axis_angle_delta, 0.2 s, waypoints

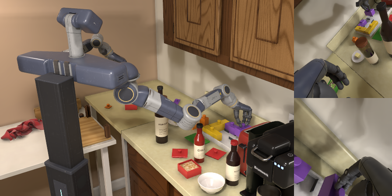R 607 -575 108, -7 -21 -97, 83 -56 6, 11, tips 14 27 125, 24 51 125, 6 55 125, -10 43 56, -22 42 51. L 461 95 325, -1 1 -100, -68 74 1, 22, tips 15 -28 125, 24 -66 126, 7 -65 126, -10 -40 66, -22 -39 60. Base. Camera -1030 -1031 971, 77 50 -39, 52 -85 -5

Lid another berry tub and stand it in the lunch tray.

right position: 0.0 0.1 -1.3; gripper: 0.0; thumb: 0.2 1.3 -0.3; index: -0.2 -0.7 -0.3; middle: 0.0 -0.5 -0.3; ring: -0.1 0.0 0.0; little: 0.0 0.0 0.0
left position: 0.0 0.0 0.0; rotation: -0.97 0.26 0.05 0.1; thumb: 0.0 0.0 0.0; index: 0.0 0.0 0.0; ring: 0.0 -0.1 -0.1; little: 0.0 0.0 0.0
base: 0.0 0.0 0.0
